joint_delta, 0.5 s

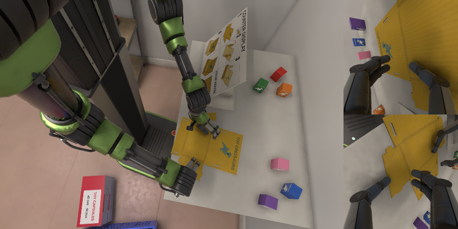R joints 5 -20 88 -2 -68 -75, 313 -163 33, 20 58 -79, 26 75 61, 43, tips 0 -30 145, 12 30 147, -12 30 147. L joints -45 -16 82 -3 -61 26, 351 18 33, 68 -25 -69, -65 24 -72, 39, tips 0 26 145, 12 -30 147, -12 -30 147. Torso joints 840. Base. Camera 255 -287 844, -12 37 -92, 94 35 2

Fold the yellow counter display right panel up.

R481493527502478517503t500497501i500500500m500500500 L500502488501509501531t500530501i500500500m500500500 T499 B500500500
